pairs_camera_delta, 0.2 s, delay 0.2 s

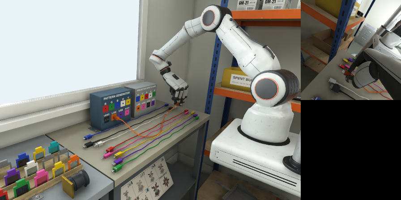R 168 15 1203, 1 91 42, 82 23 -52, 1, tips 22 51 176, 23 83 178, 9 64 89, -14 60 79, -31 59 72. Base. Camera 427, 6 -95 -30

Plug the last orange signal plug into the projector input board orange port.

position x=-26 y=-3 z=-38 rotation rx=+0.8 ry=-16.4 rz=-5.3 grip=-1 thumb thumb_x=+3 thumb_y=+24 thumb_z=-9 index index_x=+4 index_y=-24 index_z=-10 middle middle_x=+0 middle_y=+0 middle_z=+0 ring ring_x=+0 ring_y=+0 ring_z=+0 little little_x=+1 little_y=+0 little_z=+0 | base forward=+0 left=+0 turn_left=+0.0
